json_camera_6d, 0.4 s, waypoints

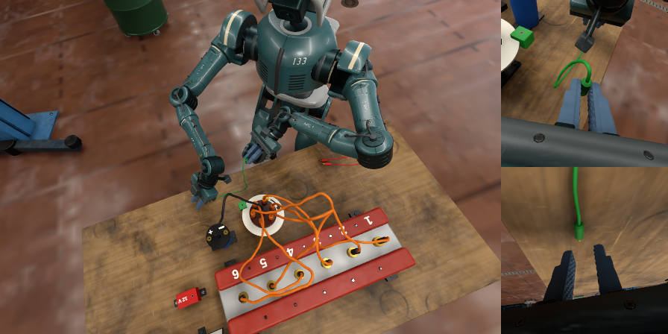R -209 139 909, -41 68 61, 59 71 -39, 24. L -7 -30 873, -64 69 35, -57 -73 39, 10. Base. Camera 1711, -7 -43 -90
{"right": {"position": [-0.209, 0.139, 0.909], "rotation": [0.694, -0.203, 0.691, 0.592, 0.706, -0.388], "gripper": 0.024}, "left": {"position": [-0.007, -0.030, 0.873], "rotation": [-0.518, -0.053, -0.854, -0.567, -0.726, 0.390], "gripper": 0.010}, "base": [0.000, 0.000, 0.000]}

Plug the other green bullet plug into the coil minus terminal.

{"right": {"position": [-0.206, 0.135, 0.910], "rotation": [0.720, -0.036, 0.693, 0.450, 0.784, -0.428], "gripper": 0.024}, "left": {"position": [-0.004, -0.030, 0.874], "rotation": [-0.519, -0.053, -0.853, -0.568, -0.725, 0.391], "gripper": 0.000}, "base": [0.000, 0.000, 0.000]}
